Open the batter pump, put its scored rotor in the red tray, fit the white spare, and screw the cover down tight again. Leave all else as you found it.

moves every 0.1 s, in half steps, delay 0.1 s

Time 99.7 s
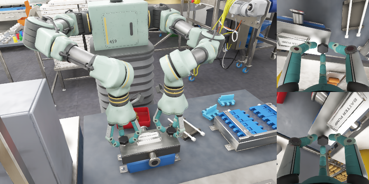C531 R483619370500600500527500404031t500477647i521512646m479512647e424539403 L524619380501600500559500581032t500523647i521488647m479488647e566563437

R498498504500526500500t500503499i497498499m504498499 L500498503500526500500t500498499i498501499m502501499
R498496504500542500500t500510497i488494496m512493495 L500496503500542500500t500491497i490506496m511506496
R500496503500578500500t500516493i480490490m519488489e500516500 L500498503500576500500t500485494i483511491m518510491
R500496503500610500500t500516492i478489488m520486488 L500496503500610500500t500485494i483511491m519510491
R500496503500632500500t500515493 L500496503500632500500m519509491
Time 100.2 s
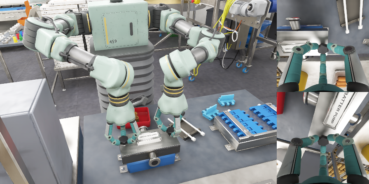C531 R483619370500600500492500400027t500479646i520510646m482512646e424540403 L524619380500600500584500554027t500522646i518489645m481490646e566560437

R500496503500640500500i479490489 L500496503500640500500
R500496503500642500500 L500496503500640500500i484511491
R498496504500640500500 L498496504500642500500t500485493i483512490m519510490
R498496504500640500500 L498496504500642500500t500484493i482512490m520511489
R498496504498640501500 L498496504500642500500
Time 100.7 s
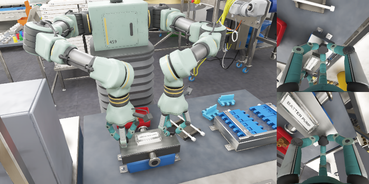C531 R484619370500600501408500460027t500479646i520510646m482512646e423543403 L525619380500600500587500451026t500521646i518489645m481490646e566554437

R498496504498642501500 L498496504500640500500m521510489
R498496504500642500500 L498496504500640500500
R498496504500642500500 L498496504500640500500
R498496504500642500500 L498496504500640500500
R498496504500640500500i478491489m518486489 L498496504500642500500
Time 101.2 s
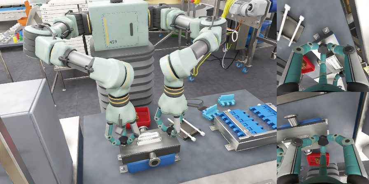C531 R484619370500600500423500564027t500479646i520510646m482511646e422545403 L525619380500600500496500400026t500521646i518489646m481490646e566549436

R498496504500640500500 L498496504500642500500
R498496504500640500500 L498496504500642500500
R498496504500642500500e504526499 L498496504499640498500t500484492i481513489
R498496504500642500500 L498496504500640500500
R499496506500642500500 L498496504500640500500t500486494i484511491m517509491
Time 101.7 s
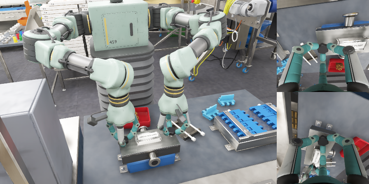C531 R483619370500600500522500598027t500479646i519510646m482511646e421549403 L524619379500600500409500458026t500521646i518489646m481489646e565545436

R499496506500640500500 L498496504502640499500t500485493i482512489m519511489
R499496506500640500500 L498496504500642500500t500484493i481513489m520511489
R498496504500640500500 L498496504500642500500
R498496504502642499500 L500496503500642500500
R500496503500642500500 L500496503500640500500
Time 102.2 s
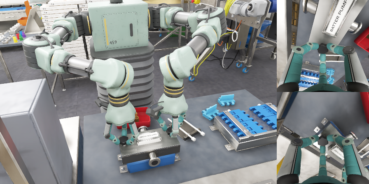C531 R483619370500600500597500525027t500479646i519510645m481510646e421554403 L524619380500600500421500562026t500521646i518489646m481489646e564542436

R500496503500634500500 L500496503500632500500
R500496503500592500500 L500496503500592500500
L500496503499546498500
R498496504500512500500
hold
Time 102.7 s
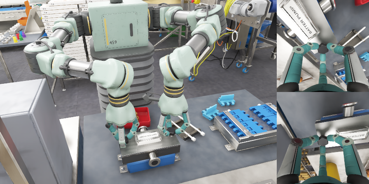C531 R483619370500600500588500453027t500479646i519510646m481511646e421557403 L524619380500600500483500599026t500521646i518489646m481489646e563541436

L500496503500500500500
hold
hold
R500496503500498500500t500512495i484493492m515490492 L498496504500498500500t500488494i486510492m516508492
R500496503500496500500t500504499i494498498m505496498 L500496503500494500500t500496499i495504498m506503498
R500496503500490500500t500499500i501500500m499500500 L500496503500490500500t500501500i501500500m499500500
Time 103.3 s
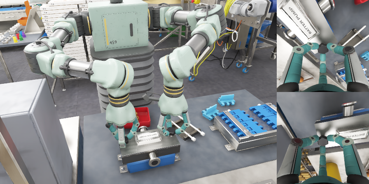C531 R483619370500600500589500454027t500479646i519511646m481511646e421557403 L524619380500600500482500598027t500522646i519489646m481489646e563541436

R498496504500484500500t500498500i502501500m498501500 L498496504500486500500t500502500i502499500m498499500
R500498503500474500500t500497500i503501500m498502500 L498498504500474500500t500503500i502498500m497499500
R500498503500458500500t500497500i503501500m498502500 L498498504500458500500t500504500i503498500m497498500
R500498503499424498500i502501500 L500498503500422500500
R500496503499390498500t500498500 L500496503497390500500
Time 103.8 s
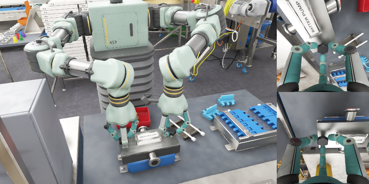C531 R484619370500600500598500480036t500474646i523513646m477513646e421555403 L524619380500600501456500590036t500527647i522487646m477487646e563541436

R497496503500368500500t500498500i501501500m499501500 L501496504497368500500t500501500i501499500e503522497
R500496503500360500500t500498500i501501500m499501500 L501498504500362500500t500501500i501499500m499500500
R500496503500360500500i501501500m499501500 L501498504500360500500i501499500
R500498503500360500500 L500498503500358500500m499499500
R498498501500360500500i501501500 L500498503498358501500
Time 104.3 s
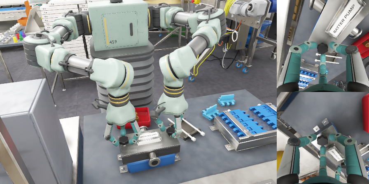C531 R484619370500600500565500576039t500472646i524514646m476514647e421550403 L524619380501600500400501506039t500528647i524486646m476486647e565544436

R500496503500358500500 L498498504498358501500i501500500
R500498503500358500500 L500498503500360500500
R500498503500358500500 L500496503500360500500
R498498504500360500500 L500498503500360500500
R498496504499360498500 L498498504500360500500
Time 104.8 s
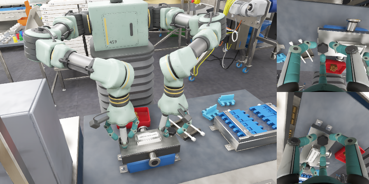C531 R484619370500600500462500592040t500472646i525514646m476514647e422546403 L524619380500600500450500414040t500528647i525486646m475486647e566548436

R498496504499360498500 L500498503500358500500
R498496501500360500500 L500496503499358498500
R500498503500360500500 L500498503499358498500
R500496503500358500500 L500498503500360500500e496528498
R500498503500358500500 L500498503500360500500
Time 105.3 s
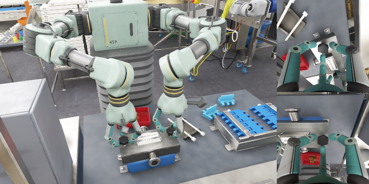C531 R483619370500600500400500508040t500472646i525514646m476514647e423543403 L524619380500600500555500416040t500528647i525486646m475486647e566552436

R500498503500358500500 L500498503500360500500
R500498503500360500500 L497496503500360500500
R497496503500360500500 L497496503498360501500
R497496503500360500500 L498498504500360500500
R498496501500360500500 L500498503500360500500
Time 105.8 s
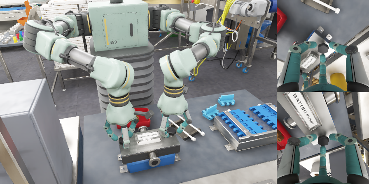C531 R483619370500600500448500415040t500472646i525514646m476514647e424541403 L524619380500600500599500510040t500528647i525486646m475486647e567557437

R500498503500360500500 L500498503500358500500e490532498
R500498503500368500500 L500496503499366498500
R500498503500408500500 L500498503500408500500
R500496503500454500500 L500498503500456500500
L500498503500488500500
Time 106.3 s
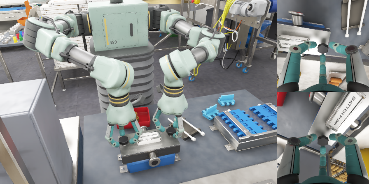C531 R484619370500600500528500404040t500472646i525514646m476514647e424539403 L524619380500600500558500581040t500528647i525486646m475486647e566562437

hold
hold
R498498504500502500500t500504500i497498500m503498500 L498496501500504500500t500496500i497502500m503502500
R498498504500506500500t500510500i491495500m509495500 L498498501500506500500t500492500i493504500m507504500
R498498504500510500500t500504499i495497499m506497498 L500498503500510500500t500495498i494503498m506504498
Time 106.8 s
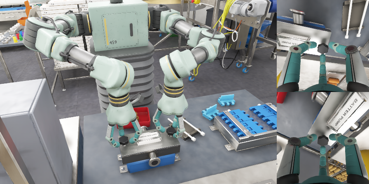C531 R483619370500600500528500404033t500476646i522513646m479513647e424539403 L524619380500600500559500581034t500524647i522487646m478487647e566562437

R500498503500514500500t500501500i499499500m502499500 L500498503497514500500t500498500i498501500m502502500
R500498503500526500500t500504499i495497498m506496498 L500496503497526500500t500499500i499500500m502501500
R500496503500542500500t500512496i486493494m514491494 L500496503500542500500t500492498i491505497m510505496
R500496503500578500500t500518492i479489489m521487488 L500496503502578499500t500485494i483510492m518510491
R500496503499610498500i479489488m521486487 L498498504500610500500t500482491i479514488m522512487
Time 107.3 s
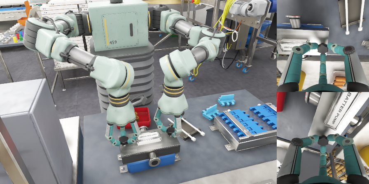C531 R483619370500600500501500400027t500479646i519511646m481511646e424540403 L524619380500600500579500562028t500522646i519488646m480489646e566560437

R500496503499632498500 L498496504500632500500t500483492i481513488m522511488
R498496504500640500500i480489489 L500496503500640500500i481513489
R498496504500642500500 L498496501500642500500
R498496504500642500500e500522497 L497496503500642500500i482514489m522510488
R498496504500640500500 L498496504500640500500
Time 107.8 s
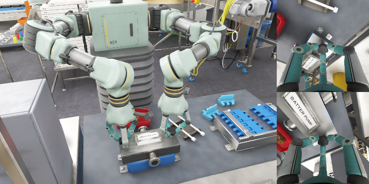C531 R484620370500600500413500451027t500479646i519510646m482511646e423542403 L524620380500600500592500461027t500521646i518489646m480490646e567554437

R498496504500640500500 L498496504499640498500
R498496504500642500500 L498496504500640500500t500486494i485512491m519507491
R498496504500642500500 L498496504500642500500t500484493i483513490m521509490
R498496504500642500500 L498496504500642500500t500486494i485512491m519507491
R498496504500640500500 L498496504499642498500t500484493i483513490m521509490e491490495
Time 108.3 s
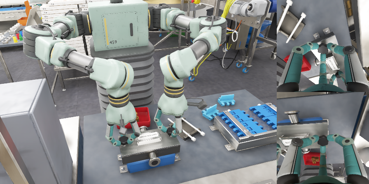C531 R484620370500600500417500555026t500479646i519510646m482511646e422545403 L524620380500600500507500400027t500521646i519489646m481489646e566549436

R498496504500640500500 L498496504499640498500t500483492i481514489m522509489
R498496504501640502500i479490489m520487488 L498496504500640500500
R498496504501642502500 L500496503502640499500t500485493i483513490m519508490
R498496504501642502500 L500496503502642499500t500484492i481514488m521510489
R499496506500642500500 L500496503500642500500
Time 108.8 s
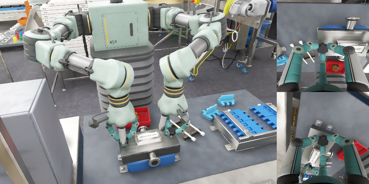C531 R484620370500600500511500599026t500479646i519510646m481511646e422548403 L524620380500600500414500448027t500521646i519489646m482489646e565546436

R499496506500640500500 L500496503500640500500
R499496506500640500500 L500496503500640500500
R499496506500642500500 L498496504500640500500
R499496506500642500500 L498496504500642500500t500485493i483513490m519508490
R499496506500642500500 L498496504500642500500t500484493i481514489m521510489
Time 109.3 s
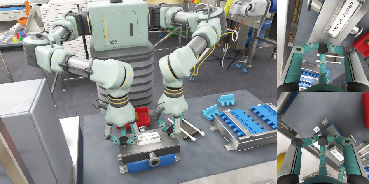C531 R483620370500600500594500535026t500479646i518511646m481510646e421552403 L524620380500600500415500553027t500521646i519489646m481489646e564542436

R499496506500640500500 L498496504500642500500
R500496503500632500500e507532502 L498496504500632500500
R500496503500592500500 L498496504500592500500
R500496503500546500500 L498496504500546500500
hold
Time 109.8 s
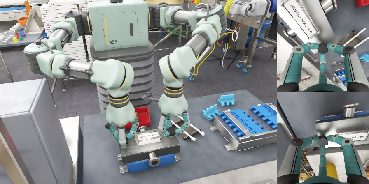C531 R483620370500600500588500453026t500479646i518511646m481510646e421557403 L524620380500600500483500599027t500521646i519489646m481489646e564540436

hold
hold
R498496504499498498500t500509496i490494495m511493495 L498496504500496500500t500492497i490507495m511505495
R498496504499494498500t500499500i499500500m501500500 L498496504500494500500t500499500i499500500m501500500
R498496504500490500500t500498500i501501500m499501500 L498496504500490500500t500501500i501499500m499499500
R500496503500486500500t500497500i502501500m498501500 L500496503500484500500t500503500i502499500m498499500
